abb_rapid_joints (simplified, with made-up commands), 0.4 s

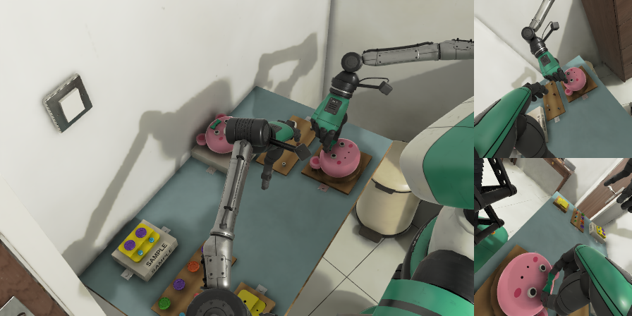R joints 102 76 -107 101 128 -65 -78, 436 -274 78, -1 4 -100, 0 100 4, 19, tips 15 22 124, 15 67 125, 7 45 63, -10 43 56, -22 41 51. L joints 95 30 -74 99 99 -69 -15, 455 -51 224, 0 0 -100, -11 99 0, 96, tips 15 28 114, 21 -121 114, 4 -123 115, -13 -122 111, -28 -117 92. Torso joints 227. Base. Camera 107 513 1044, 41 -49 -77, -82 -57 -7
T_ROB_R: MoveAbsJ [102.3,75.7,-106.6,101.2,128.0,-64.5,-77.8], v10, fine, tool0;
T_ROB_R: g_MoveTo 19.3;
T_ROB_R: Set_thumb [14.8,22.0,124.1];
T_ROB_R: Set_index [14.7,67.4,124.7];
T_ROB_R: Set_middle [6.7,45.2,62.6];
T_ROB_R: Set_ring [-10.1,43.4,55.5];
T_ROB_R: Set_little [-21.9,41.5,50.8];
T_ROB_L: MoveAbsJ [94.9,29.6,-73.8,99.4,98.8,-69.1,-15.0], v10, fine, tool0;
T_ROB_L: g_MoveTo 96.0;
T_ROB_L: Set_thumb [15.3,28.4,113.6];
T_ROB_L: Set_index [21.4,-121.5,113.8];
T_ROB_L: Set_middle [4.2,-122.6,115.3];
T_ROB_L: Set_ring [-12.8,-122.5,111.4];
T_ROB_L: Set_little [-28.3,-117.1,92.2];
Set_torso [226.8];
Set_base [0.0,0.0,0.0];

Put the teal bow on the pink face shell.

T_ROB_R: MoveAbsJ [101.8,75.5,-106.7,100.9,128.0,-64.2,-78.1], v10, fine, tool0;
T_ROB_R: g_MoveTo 4.1;
T_ROB_R: Set_thumb [15.7,34.0,122.1];
T_ROB_R: Set_index [16.7,57.4,122.7];
T_ROB_R: Set_middle [6.7,44.8,62.8];
T_ROB_R: Set_ring [-10.2,43.7,55.3];
T_ROB_R: Set_little [-21.5,41.5,50.9];
T_ROB_L: g_MoveTo 95.8;
T_ROB_L: Set_thumb [15.2,28.6,113.4];
T_ROB_L: Set_ring [-12.7,-122.3,111.5];
T_ROB_L: Set_little [-28.5,-118.2,91.4];
Set_base [0.0,-0.1,0.0];
